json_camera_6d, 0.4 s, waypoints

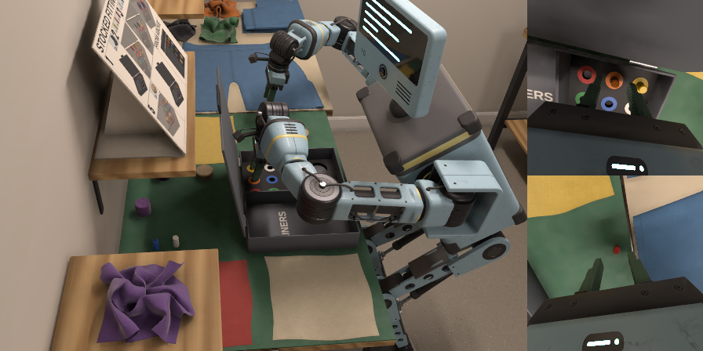R 15 -262 1841, -24 73 63, -10 -67 74, 45. L -25 -15 1608, -25 73 64, -9 -67 74, 45. Base. Camera 1126, 3 -74 -67
{"right": {"position": [0.015, -0.262, 1.841], "rotation": [-0.965, -0.114, -0.236, -0.101, -0.669, 0.736], "gripper": 0.045}, "left": {"position": [-0.025, -0.015, 1.608], "rotation": [-0.964, -0.123, -0.236, -0.094, -0.671, 0.735], "gripper": 0.045}, "base": [0.000, 0.000, 0.000]}

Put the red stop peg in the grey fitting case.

{"right": {"position": [0.011, -0.258, 1.845], "rotation": [-0.965, -0.114, -0.236, -0.101, -0.669, 0.736], "gripper": 0.045}, "left": {"position": [-0.002, -0.029, 1.569], "rotation": [-0.963, -0.169, -0.211, -0.044, -0.672, 0.739], "gripper": 0.045}, "base": [0.000, 0.000, 0.000]}
